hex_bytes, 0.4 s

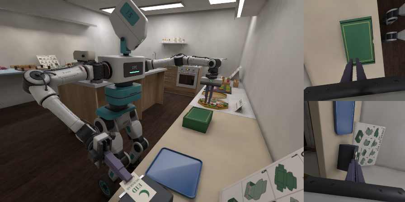R -64 386 329, 76 21 -62, 16 -98 -13, 0. L 403 319 907, 0 100 0, -86 0 52, 12. Base. Camera 1290, 1 34 94, 100 -4 0

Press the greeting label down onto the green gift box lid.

9479FA71F8048187FCFF2800800800800800800E8A800800800
